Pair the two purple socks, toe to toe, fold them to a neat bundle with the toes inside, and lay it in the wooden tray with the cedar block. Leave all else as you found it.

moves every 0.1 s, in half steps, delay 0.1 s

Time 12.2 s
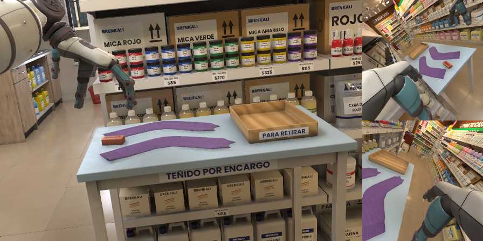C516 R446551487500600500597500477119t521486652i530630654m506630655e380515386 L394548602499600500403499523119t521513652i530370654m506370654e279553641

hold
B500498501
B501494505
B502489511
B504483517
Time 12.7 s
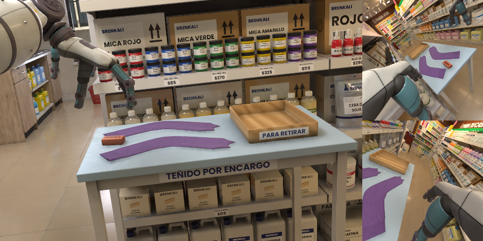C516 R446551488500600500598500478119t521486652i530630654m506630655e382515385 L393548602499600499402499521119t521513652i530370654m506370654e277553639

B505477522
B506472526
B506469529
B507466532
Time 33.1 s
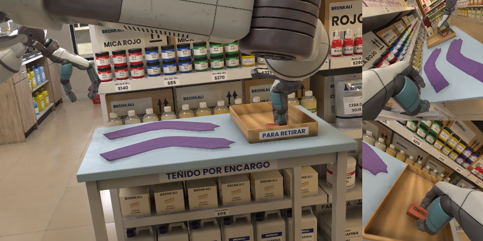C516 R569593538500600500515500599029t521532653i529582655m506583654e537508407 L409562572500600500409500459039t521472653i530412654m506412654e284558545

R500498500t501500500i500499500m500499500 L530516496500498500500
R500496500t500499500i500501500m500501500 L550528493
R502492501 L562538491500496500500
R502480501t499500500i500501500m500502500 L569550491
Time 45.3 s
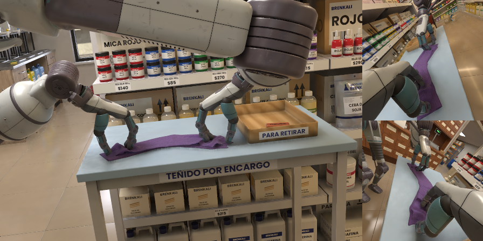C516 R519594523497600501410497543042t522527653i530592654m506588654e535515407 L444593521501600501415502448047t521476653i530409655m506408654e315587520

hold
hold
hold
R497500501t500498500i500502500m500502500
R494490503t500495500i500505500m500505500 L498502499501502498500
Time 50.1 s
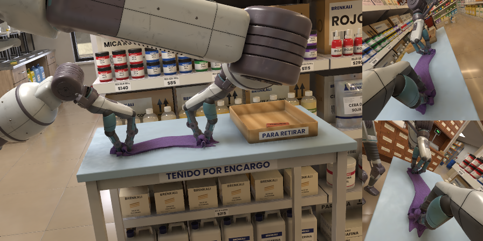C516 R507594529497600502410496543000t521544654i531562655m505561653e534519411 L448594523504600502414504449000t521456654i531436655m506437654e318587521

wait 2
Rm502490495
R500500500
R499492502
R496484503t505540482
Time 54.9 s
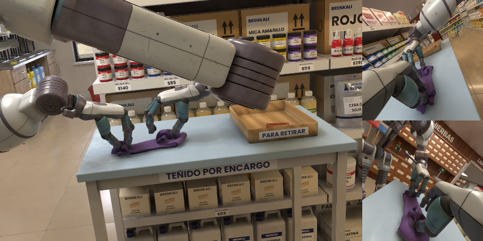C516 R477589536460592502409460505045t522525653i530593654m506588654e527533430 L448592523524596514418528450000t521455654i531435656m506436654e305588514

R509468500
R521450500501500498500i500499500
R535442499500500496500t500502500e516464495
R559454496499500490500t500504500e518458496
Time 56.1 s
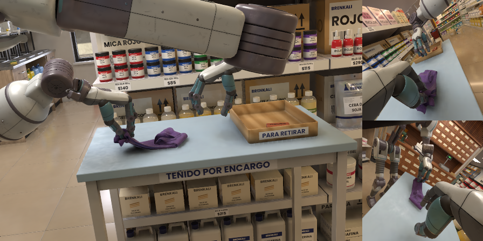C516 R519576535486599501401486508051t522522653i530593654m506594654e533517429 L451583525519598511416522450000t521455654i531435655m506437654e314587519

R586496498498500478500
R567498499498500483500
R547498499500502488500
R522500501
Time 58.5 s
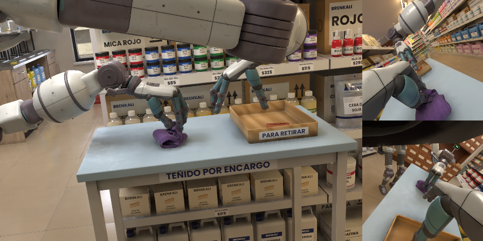C516 R538575535500600500400500509119t521486652i530629654m506630655e534513432 L489585536533594498406533505000t522455654i531435656m506437654e336574541

hold
L500502500
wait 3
L504498500t504463483i498525488m501508495
L507496499t502481492i499507496m500496498
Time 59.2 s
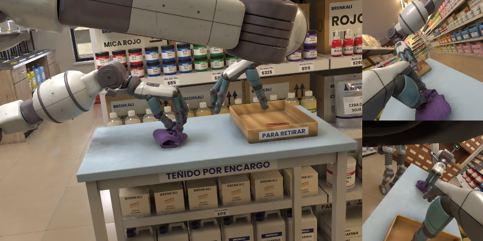C516 R538575535500600500400500509119t521486652i530629654m506630655e534513432 L489585536534594498406534505000t522455654i531435656m506437654e336574540

L510496499t500507499i500486499m500485500
L510496499t499521500i500477499m499481500
L510496499t499524501i499478499m500480501
L509492500i500485499m500485501
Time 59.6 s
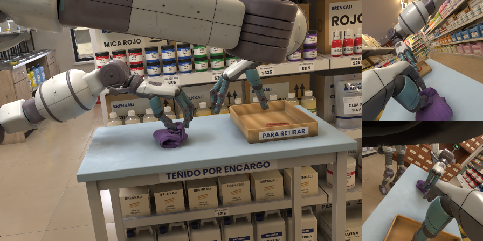C516 R538575535500600500400500509119t521486652i530629654m506630655e534513432 L491584535534594498406534505026t521466653i530417655m506420653e338574541

L506480501t500509500i500495500m500492501
L499462502
L484444507501498503500t500501500i500501501
L466436515500494504500t500498500i500501500
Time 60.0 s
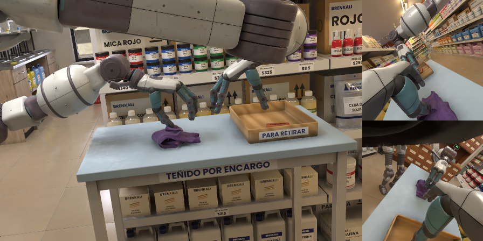C516 R538575535500600500400500509119t521486652i530629654m506630655e534513432 L491578536533594498406534505049t521478653i530408655m506409654e340573542

L438450529501490507500t500497500
R496500500 L414472539501486510500t500497500
R481502501500498500500 L402486544500484512500e424482522
R460502503 L401488546499484513500
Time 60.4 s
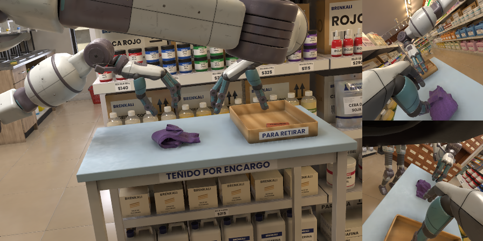C516 R536575535499600500400499508119t521486652i530629654m506630655e534513432 L474569543527596502404527495045t521475653i530409655m506409654e328569547

R432504503500496500500 L401488546498484512500
R411506503500494500500 L399492545498484512500
R398506502500492500500e499506493 L399492545498484515500
R392506504500492500500e499506497 L400490547498482515500
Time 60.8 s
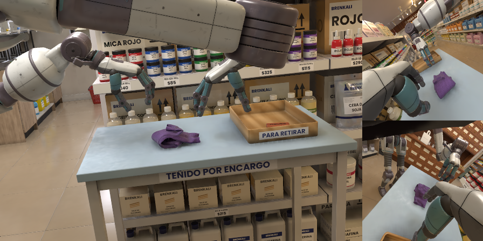C516 R519576535500600500400500504119t521486652i530630654m506630655e534515430 L453567553519598503403519484045t521475653i530409655m506409654e311564550

R390506505502492501500e496510503 L401490546497482514500
R391510503501492503500e493516508 L400490547497484514500
R394506505501492503500e492514514 L402488548498484512500
R401506504499492502500 L401492546496484511500
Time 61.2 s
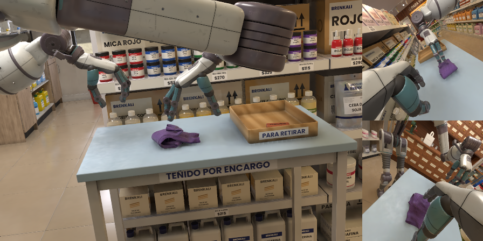C516 R499578536500600500400500499119t521486652i530630654m506630655e533516431 L434565561510599503404511473045t521475653i530409655m506409654e299559551

R421506502500494500500 L404492545496484511500
R446504502500496500500 L411490544496484511500
R472502500 L431492533496488511500
L453494522498492508500
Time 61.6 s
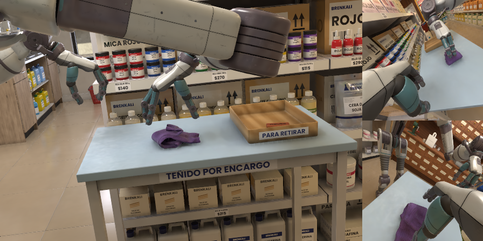C516 R484579536501600500400501495119t521486652i530630654m506630655e532519434 L413563570502600501408502461045t521475653i530409655m506409654e280549551

L477498512
hold
L500500500
L500500500
R500502500
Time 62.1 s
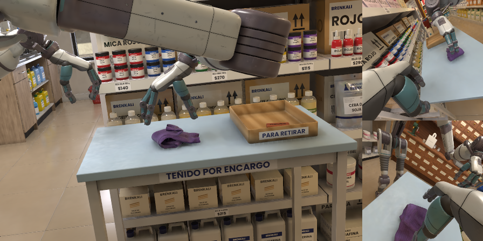C516 R484579536500600500400500495119t521486652i530630654m506630655e532519434 L409563572501600501409501460045t521475653i530409655m506409654e277548551

R498518499
R497536496
R497552496
R499558497502500501500e495518497
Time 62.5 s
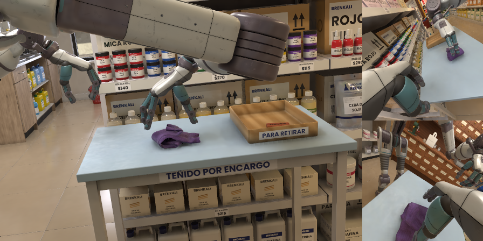C516 R483584536500600500400500495119t521486652i530630654m506630655e531521434 L409563572500600501409501460045t521475653i530409655m506409654e277548551

R499556497
R501544498
R500524500500500500500
hold
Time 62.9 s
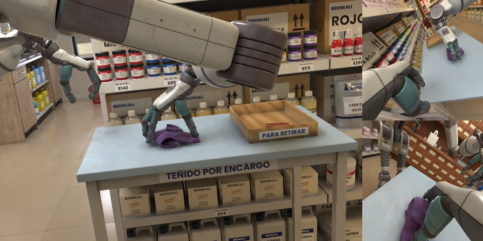C516 R483595536500600500400500495119t521486652i530630654m506630655e530525434 L409563572500600501409501460045t521475653i530409655m506409654e277548551

hold
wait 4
Rt500505501i500499500m500499500
Rt500509501i500495501m500495500
Rt500511501i500492501m500492500
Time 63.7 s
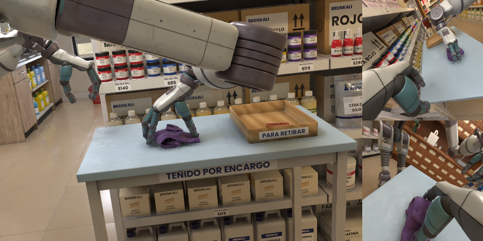C516 R483595536500600500400500495119t522488652i530629654m506630655e530525434 L409563572501600501409501460045t521475653i530409655m506409654e277548551

Rt500511500i500491500m500490500
Rt500511500i500491500m500490500
Rt500511500i500491500m500489500
Rt500510500i500490500m500489500
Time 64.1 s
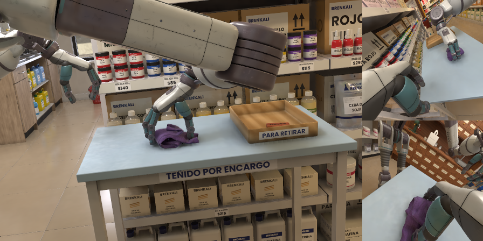C516 R483595536500600500400500495092t522504653i530616655m506617655e530525434 L409563572501600501409501460045t521475653i530409655m506409654e277548551

Rt500511500i500489500m500489500
Rt500511500i500489500m500489500
Rt500510500i500489500m500489500
Rt500509500i500489500m500489500
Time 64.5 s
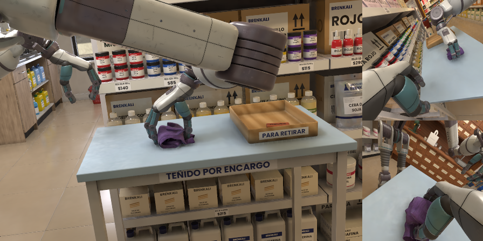C516 R483595536500600500400500495065t522517653i530602655m506603655e530525434 L409563572501600501409501460045t521475653i530409655m506409654e277548551

Rt500508500i500489500m500489500
Rt500508500i500489500m500489500
Rt500503499i500496499m500498499
Rt501518496i500487497m500494498
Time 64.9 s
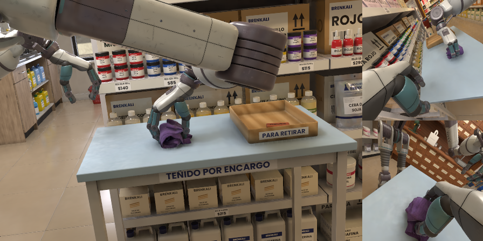C516 R483595536500600500400500495043t521526653i530589655m506589655e530525434 L409563572501600501409501460045t521475653i530409655m506409654e277548551

Rt503532491i499479495m500489497
Rt503533490i499478494m500487497
Rt503523493i500484496m500490498
Rt503514496i500488497
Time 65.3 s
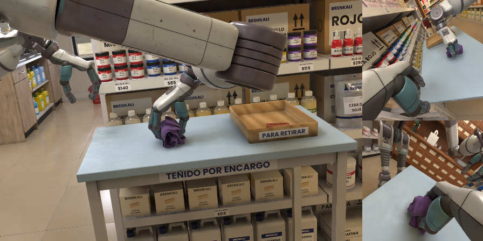C516 R483594536500600500400500495016t521544649i529579652m506582652e530525434 L409563572501600501409501460045t521475653i530409655m506409654e277548551

Rt502508498i500491498m500496500
Rt501503500i500494500m500497501
Rt501500501i500496500m500498501
Rt501499501i500497500
hold
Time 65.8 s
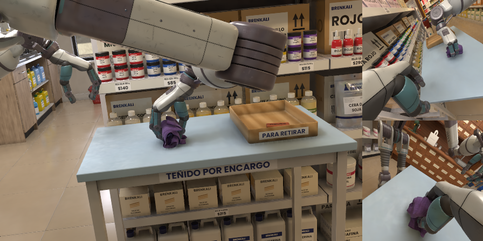C516 R483594536500600500400500495019t521539652i530578654m505580654e530525434 L409563572501600501409501460045t521475653i530409655m506409654e277548551

Rt501501500i500498500
Rt501500500i500499500m500499500
hold
Rt501500500i500499500
R500500500
R500488500
R500474500i500499500
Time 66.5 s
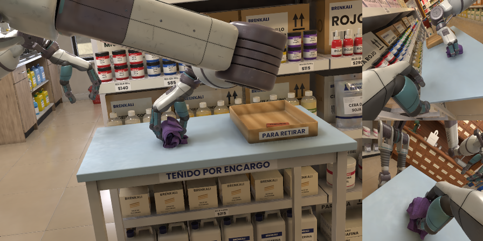C516 R483594536500600500400500495024t521535653i530579655m505579654e530525434 L409563572500600501409501460045t521475653i530409655m506409654e277548551

R500454500t500501500m501500500
R500442500
R500434500e510470499
R500436500e511470501
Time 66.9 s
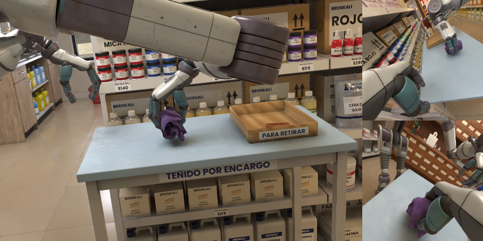C516 R483584536500600500400500495024t521534653i530579655m506579654e531522433 L409563572501600501409501460045t521475653i530409655m506409654e277548551

R499444502i500499500m499500500
R500460500
R500476500
hold
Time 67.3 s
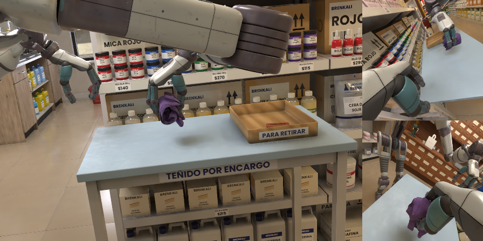C516 R483573536500600500400500495025t521534653i530580655m506580654e533517433 L409563572501600501409501460045t521475653i530409655m506409654e277548551

hold
hold
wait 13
R511496504500506500500
R526490510500514500500
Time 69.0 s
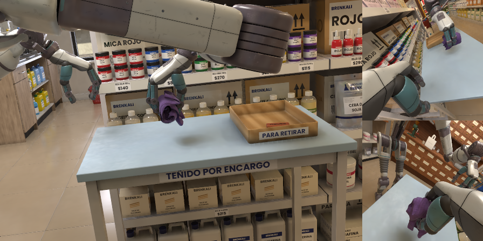C516 R483573536500600500400500495025t521534653i530580655m505580654e533517433 L409563572501600501409501460045t521475653i530409655m506409654e277548551

R544484515500524500500
R556482518500532500500
R566478521501536498500
R567476524501538498500
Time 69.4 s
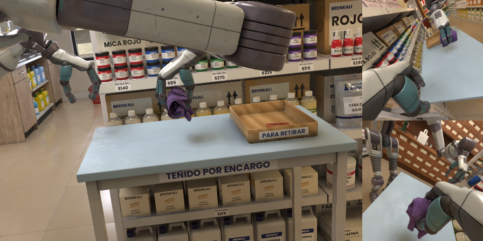C516 R491570539500600500401500511025t521534653i530580655m505580654e534516431 L409563572501600501409501460045t521475653i530409655m506409654e277548551

R569478525500538500500e508480482
R569480525500538500500e507480483
R569482525503538499500e506484485
R569486525501538498500e503488486
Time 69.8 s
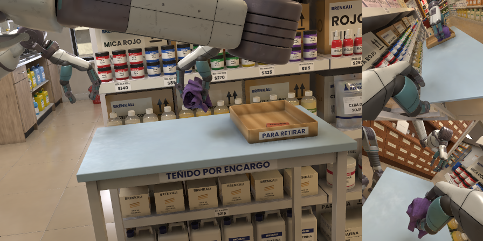C516 R508565544500600499409500541025t521534653i530580655m505580654e535511427 L409563572501600501409501460045t521475653i530409655m506409654e277548551

R570492523501538498500e504490489
R569494525501538498500
R567502524501538498500
R566500525503536499500
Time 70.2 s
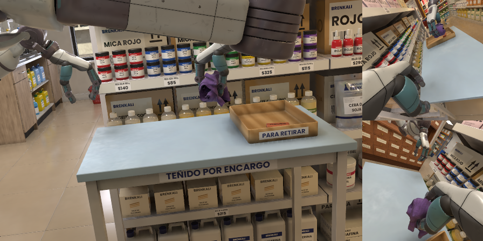C516 R521564549500600499421500562024t521534653i530580655m505580654e536510425 L409563572500600501409501460045t521475653i530409655m506409654e277548551

R569502525503536499500
R568504522501538498500
R567504524501538498500
R567502524501538498500e503490504
